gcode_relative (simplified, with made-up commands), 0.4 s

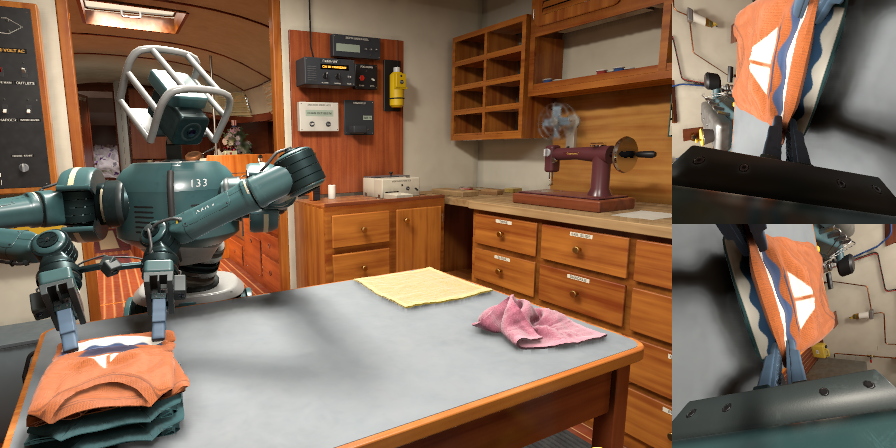R 503 -120 864, 73 29 -62, 62 8 78, 8. L 481 6 860, 76 4 -65, -65 -11 -76, 7. Base. Camera 1267 144 1165, -96 21 -16, 21 98 -2

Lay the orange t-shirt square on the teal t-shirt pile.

T1 G91 G1 X-1.5 Y0.2 Z-1.3 A0.0 B0.0 C0.0 S7.5
T2 G91 G1 X-0.6 Y0.4 Z-0.7 A0.0 B-0.4 C0.0 S4.8
